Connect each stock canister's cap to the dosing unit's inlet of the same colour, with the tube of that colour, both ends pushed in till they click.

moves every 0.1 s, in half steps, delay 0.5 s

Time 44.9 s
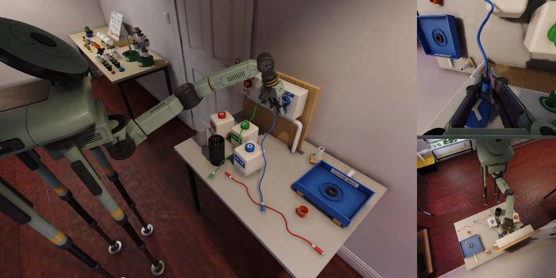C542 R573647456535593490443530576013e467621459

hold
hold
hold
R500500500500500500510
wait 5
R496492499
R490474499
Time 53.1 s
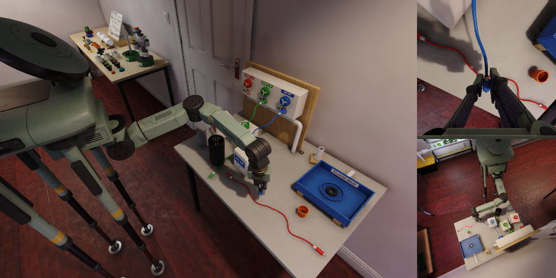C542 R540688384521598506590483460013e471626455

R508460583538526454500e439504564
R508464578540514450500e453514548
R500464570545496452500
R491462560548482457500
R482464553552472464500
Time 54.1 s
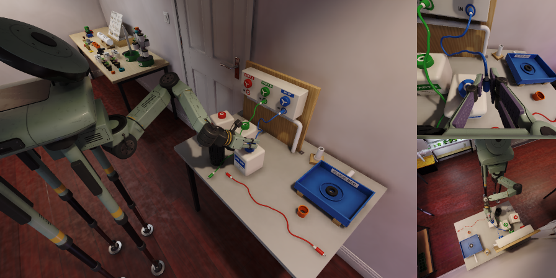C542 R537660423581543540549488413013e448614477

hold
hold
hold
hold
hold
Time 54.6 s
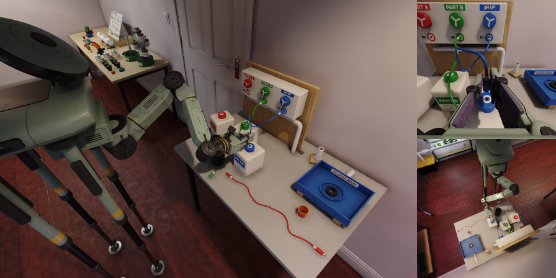C542 R534661430578524558560500420013e454613471

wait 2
R502502501
R504506501
R504510501501500498500
R504510501
R502510501501500498500
R502508501
R501508498501500498500
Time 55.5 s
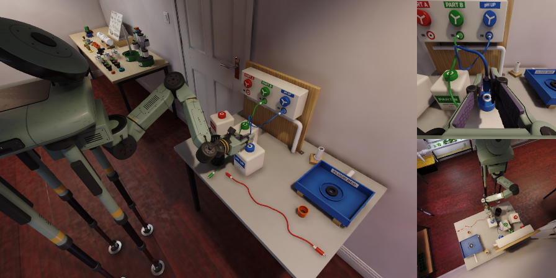C542 R534662429578524558560500420013e454614471

R502508501
R502510501
R502510501501500498500
R500510500
R500512500
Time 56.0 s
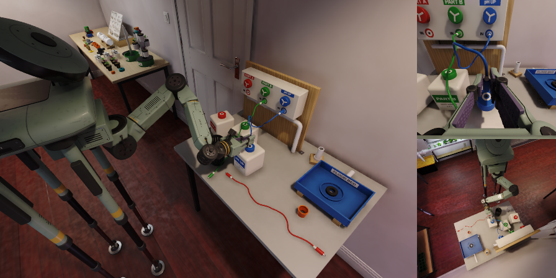C542 R535665430578523558560499420013e455615471

R500512500
R500512500
R500516500497500501500
R502520501
R503524503496500505500
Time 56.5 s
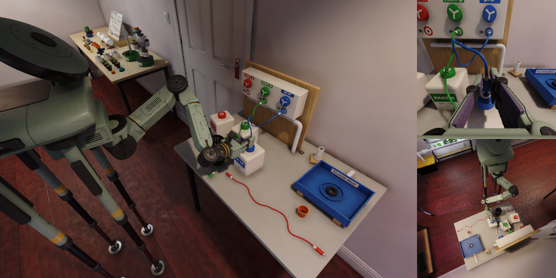C542 R535667430578521558560499420013e457617470

R501526503e503504497
R503528503497500508500
R503532503
R503536503495500509500
R503540503
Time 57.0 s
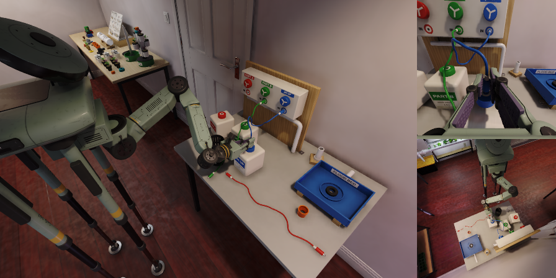C542 R535668429579520558560498420013e457619470

R504504501500500500500
hold
hold
hold
hold
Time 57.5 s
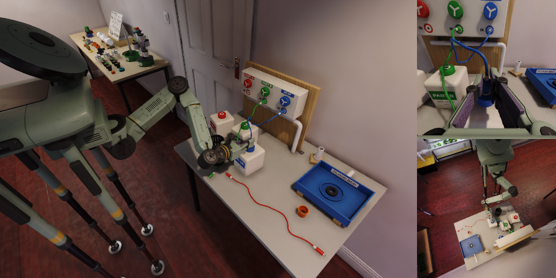C542 R535669430578521559560498420013e458619470

hold
R500500500500500500500
hold
hold
hold
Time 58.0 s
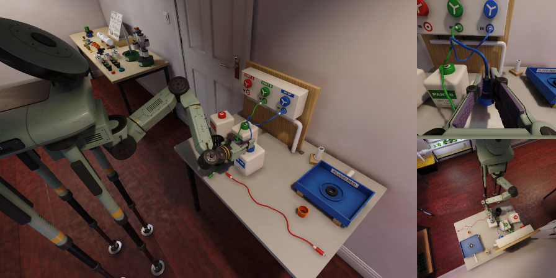C542 R535670429578521559560498420013e458618470

R500500500500500500511
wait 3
R499498497
R490492491
R477484480
R463478465496500505500
R457478452492500512500
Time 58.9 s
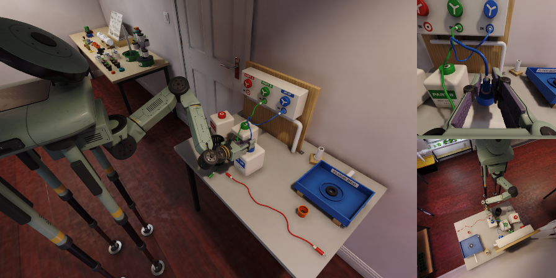C542 R535670429578521559560498420024e458618470

R459482446485500520500
R464488448482500523500
R475492462486500518500
R485496476492500512500
R495498490
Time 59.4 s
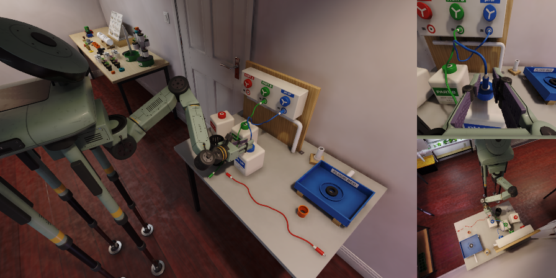C542 R529666424578524558560498420024e458617468

R499500496
hold
hold
R487518513493502515500
R472536527487506532500
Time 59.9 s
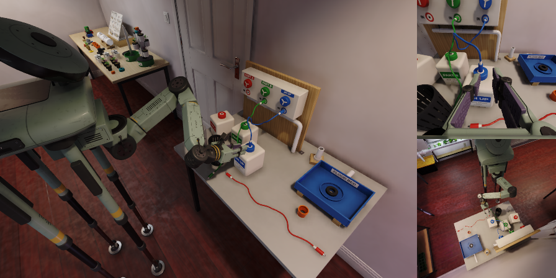C542 R522664414573542554560498420024e460617467

R458550537484518547500
R448556536481528559500
R434548510473520563500
R420542482469504563506e480526523
R409548474473484563500e498492499
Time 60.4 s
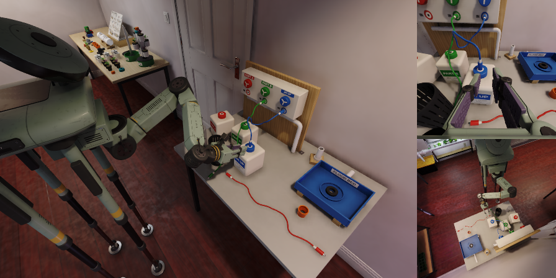C542 R520666415570549552560500420024e457619472

R410554485481468557512e509490490
R430554494488452557500e525486475
R460552499493444554507e536494468
R487546500497450547500e539512471
R501542498496460537510
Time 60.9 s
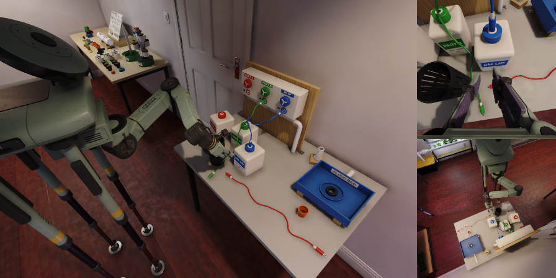C542 R503679418539588529546509412027e446625484

R504540499498478520500
R499538504
R496530505
R497518503
hold
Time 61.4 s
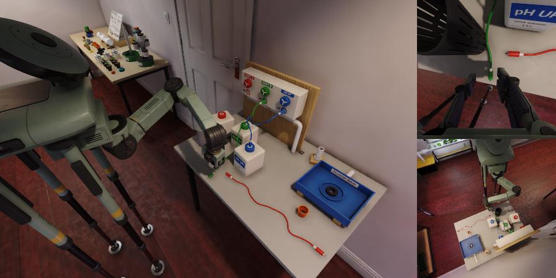C542 R491692417483595524570529435045e454626477

R500504500
hold
R500500500
hold
hold
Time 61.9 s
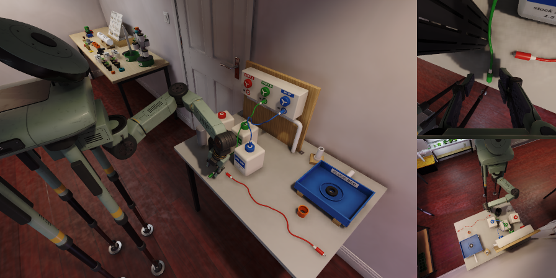C542 R491700417476594522572533439050e455630477

hold
R499514502492508497489
R496530505485514495485
R496536505485512495500
R499534504491508497500
R500526500
R500518500498502499500
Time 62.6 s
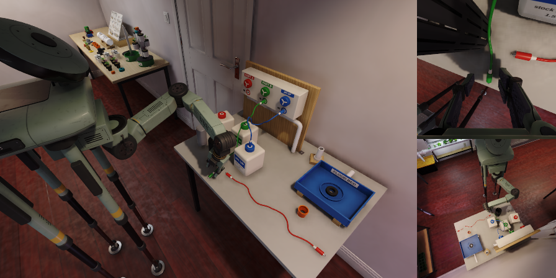C542 R491700417477595522572532439050e454631478

hold
hold
hold
R499502502500500500465
hold
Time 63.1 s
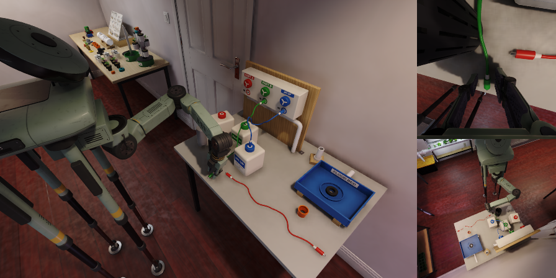C542 R490708418481597515567524430035e451636482

hold
hold
hold
hold
hold
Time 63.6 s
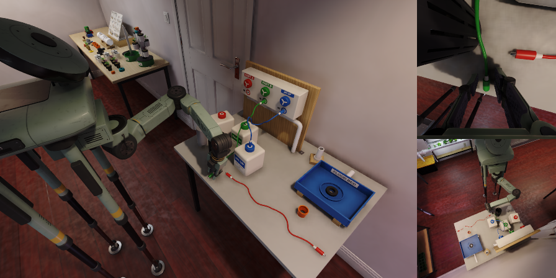C542 R490709418481597515567524430027e450636483

hold
hold
hold
hold
hold
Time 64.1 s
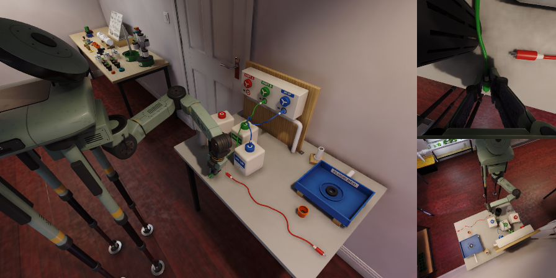C542 R490709418481597515567524430014e450636483

R500476500
R503450499501500498500
R515424499502506488500
R532412498503516478500
R551406498506526464500e484448499
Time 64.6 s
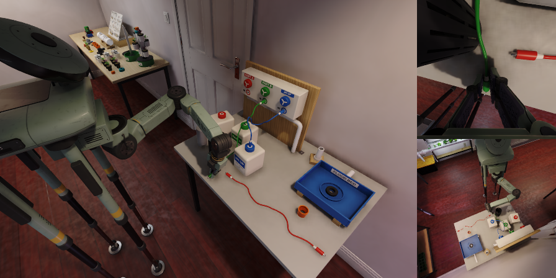C542 R490709418481597515567524430013e450636483

R568408499509532454500e480454502
R576412512511534449500
R575418527511536449500
R566424555508534450500
R555432583507532452500
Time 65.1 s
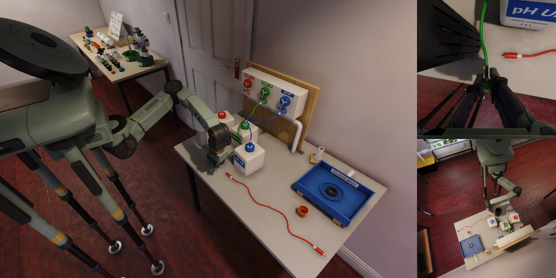C542 R499687418504598519561513422013e448625482

R536446607504528455500
R519458616504524457500
R513462620503524453500
R514464616504526449500
R529470602507528446500
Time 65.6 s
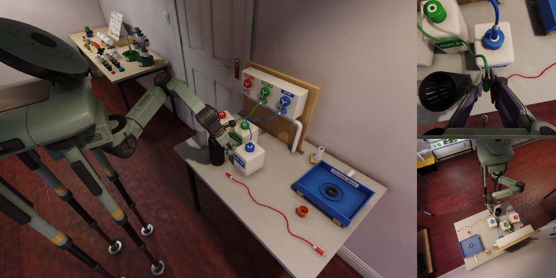C542 R515669429547586518539499408013e432619490

R545474593511530442500
R560484579514526446500
R566498568514522450500
R547518543511514468500
R523532520506506483500e501550492
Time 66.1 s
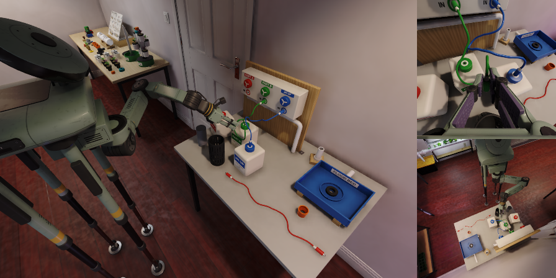C542 R522658460585553504510491401013e396640504

R509528505
R504520499
hold
hold
hold
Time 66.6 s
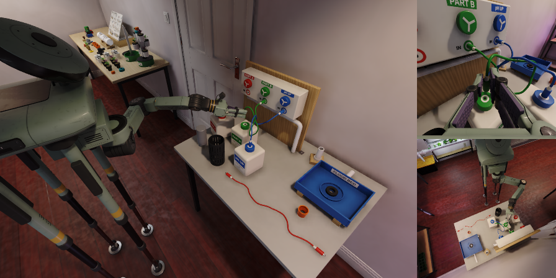C542 R533659473597525494494500400013e389662503

hold
hold
hold
hold
R500504500
R502508501
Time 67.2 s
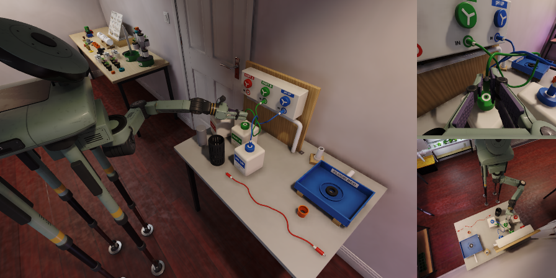C542 R533662473597525494494500400013e389664503

R504510501
R504512499
R504512499
R502512501
R502510501
R500510500500498500500
R500512500
R500512500
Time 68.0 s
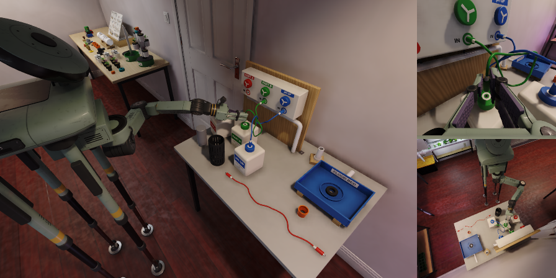C542 R534664473597525494494500400013e390667502

R502512501
R502512501
R502514501499500502500
R502516501
R502520501499500504500e502494501
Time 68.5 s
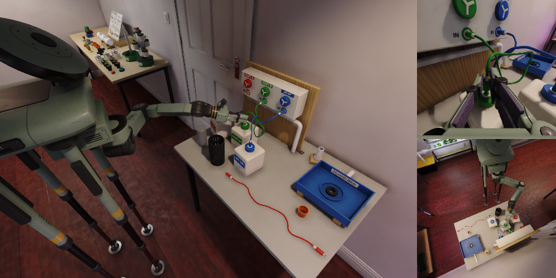C542 R534667473597525495495500400013e390670502

R504522501
R504526501500500506500
R504530501
R504528501499498508500
R504530501
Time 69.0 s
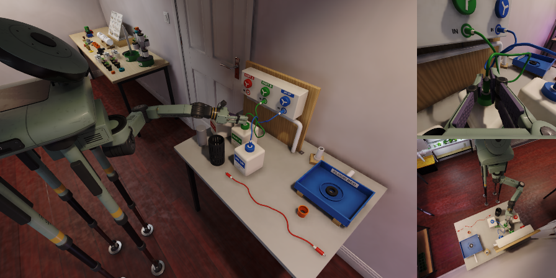C542 R534668473597524494494500400013e390671501

R504536501
R504540501501500511500
R504504501500500500500
hold
hold
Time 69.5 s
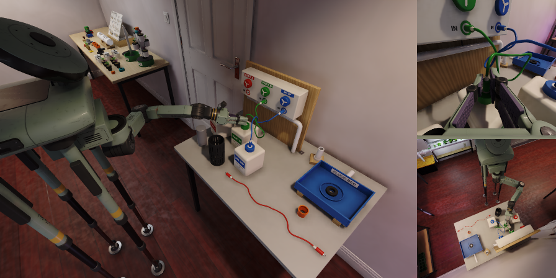C542 R534670473597525495494500400013e390671501

hold
hold
hold
R500502500
hold
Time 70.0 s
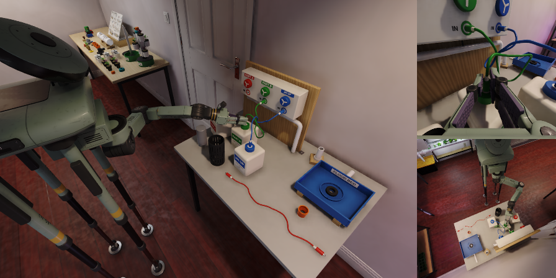C542 R534670473597524494494499400013e389672501

hold
hold
R500500500
hold
hold
hold
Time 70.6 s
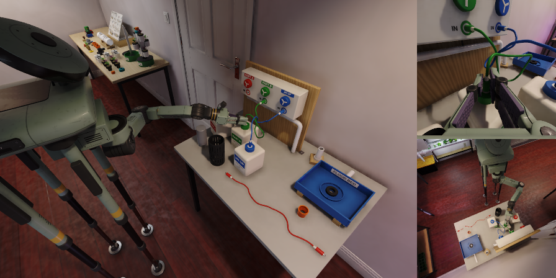C542 R534670473597524495495499400013e389672501

hold
R500500500500500500511
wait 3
R494498500
R480492502
R461486502501500504500
R442478496500500513500
R428476489501500523500e443406513
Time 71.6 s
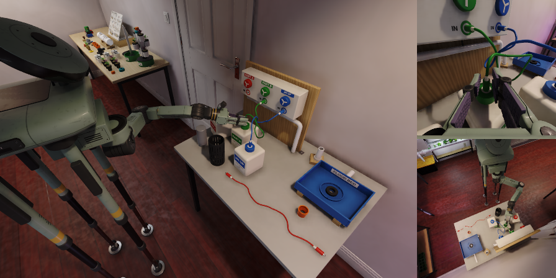C542 R534670473597524495495499400024e389672501

R424478481502500532500e453374510
R425484477502500539500e461364502
R432488476502500539500
R442488479501502534500
R459492484500502525500
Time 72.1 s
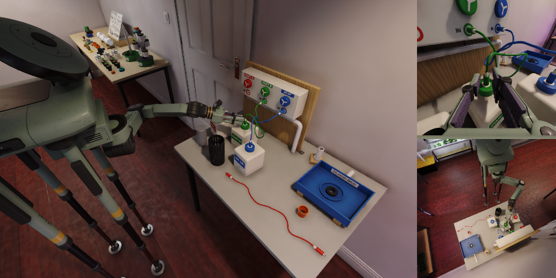C542 R525666472595530495495499400024e380662502

R478496491499500515500
R491500495500500506500
hold
hold
hold
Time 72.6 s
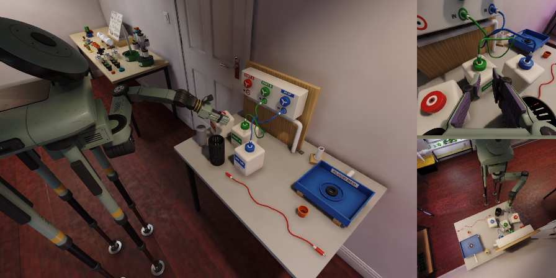C542 R507662467582557496495500400024e372635501

R495502469504508512500
R492502434509516524500
R487494399506526532500
R487490380499532534500
R507504378503534537500
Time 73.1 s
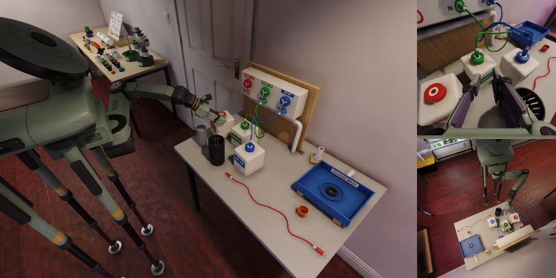C542 R505662466579561496495499400024e372633501

R529528385511534537500
R532558397521534539500e671484474
R515574410527534540506e664502463
R486574415529540545500e654520456
R470568419531546548513e646518441
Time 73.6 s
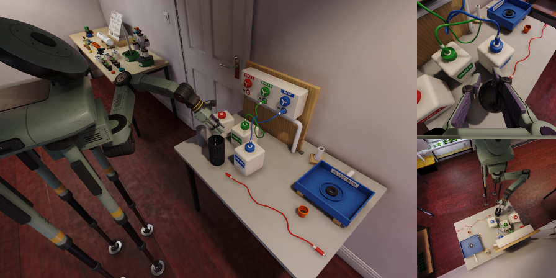C542 R503662441558580483472500404024e392619500

R493566443534542549500
R526564471539536549507
R542564487534526538500
R539560496523514525509
R524554504511506510500
